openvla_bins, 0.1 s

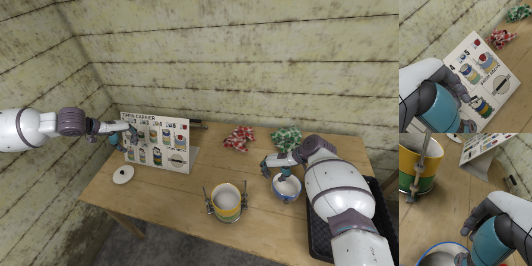R 334 194 852, 15 70 69, -84 -27 46, 34, tips 21 31 153, 30 85 155, 6 85 155. L -318 54 856, 15 70 70, -61 62 -49, 34, tips 21 -31 153, 30 -85 155, 6 -85 154. Base. Camera 858, -15 -70 -70

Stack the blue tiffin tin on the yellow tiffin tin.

129 132 132 128 128 128 73 128 128 128 128 128 128 128 128 128 128 128 128 128 128 128 74 128 128 128 128 128 128 128 128 128 128 128 128
